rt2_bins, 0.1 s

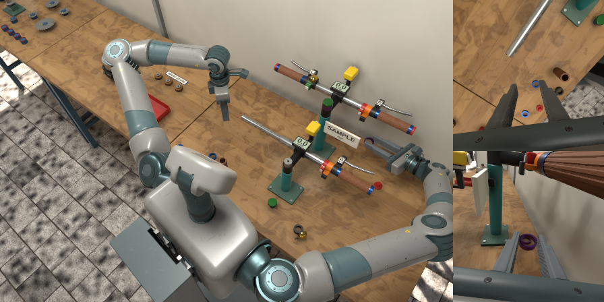R 782 -92 124, 14 95 -29, 99 -14 1, 35. L 429 345 258, 0 0 -100, -61 -79 0, 44. Base. Camera -108 -372 1279, 34 47 -82, 73 -68 -9

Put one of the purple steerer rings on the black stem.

0 120 121 143 137 125 128 205 128 128 128 128 128 128 168 128 128 128
